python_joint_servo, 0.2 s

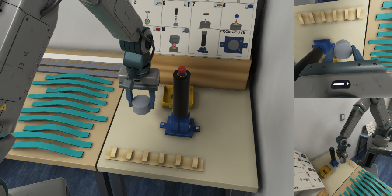R joints 50 40 6 105 -8 35 -15, 411 -358 128, -2 0 -100, 41 91 -1, 55. Torso joints 543. Base. Camera -243 -248 762, 72 -14 -68, -24 -97 -5
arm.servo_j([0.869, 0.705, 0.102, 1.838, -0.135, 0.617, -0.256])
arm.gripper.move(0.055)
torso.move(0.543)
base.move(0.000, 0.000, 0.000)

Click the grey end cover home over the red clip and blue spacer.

arm.servo_j([0.889, 0.617, 0.114, 1.791, -0.118, 0.766, -0.285])
arm.gripper.move(0.045)
